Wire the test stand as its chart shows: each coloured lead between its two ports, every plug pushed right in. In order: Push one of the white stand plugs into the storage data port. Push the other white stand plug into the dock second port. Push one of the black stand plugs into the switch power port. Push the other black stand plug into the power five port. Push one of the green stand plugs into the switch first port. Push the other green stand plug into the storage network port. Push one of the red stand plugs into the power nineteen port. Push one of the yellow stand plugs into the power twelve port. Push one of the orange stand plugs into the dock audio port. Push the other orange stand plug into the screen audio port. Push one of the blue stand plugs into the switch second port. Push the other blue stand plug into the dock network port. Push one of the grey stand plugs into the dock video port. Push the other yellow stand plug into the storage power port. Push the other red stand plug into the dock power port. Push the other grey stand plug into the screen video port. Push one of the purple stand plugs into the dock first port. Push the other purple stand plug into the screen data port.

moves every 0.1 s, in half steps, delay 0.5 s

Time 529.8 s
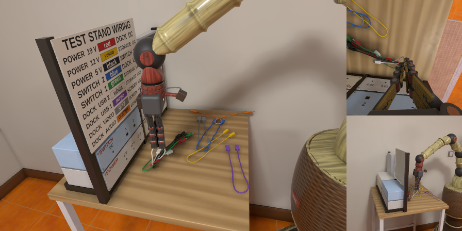C529 R479600388495600502493501400002e577482383

R518548466
R517540474
R511520488
hold
R501496501
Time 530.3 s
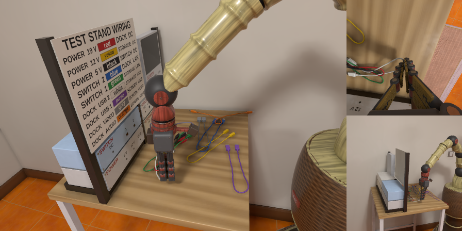C529 R484619373494600501498501400002e573486377

hold
hold
hold
hold
R501496504
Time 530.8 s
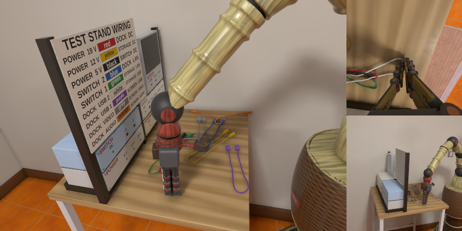C529 R487626368494600501498500400002e571489374

hold
hold
hold
R506504495499498499500
R510512491499498499512
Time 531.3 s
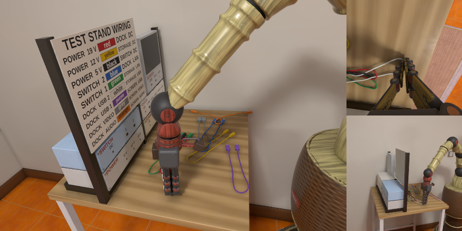C529 R487626368494600501498501400002e571489374

R509510492
R506502497
hold
hold
hold
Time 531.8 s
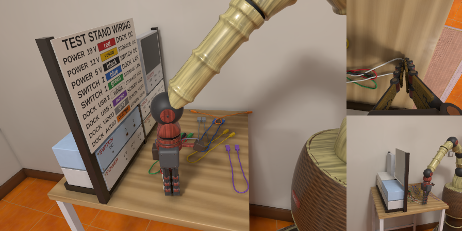C529 R488628367495600500499500400002e570490374

hold
hold
R501478504500502500500
R502456511500508500500
R503440530500524500497
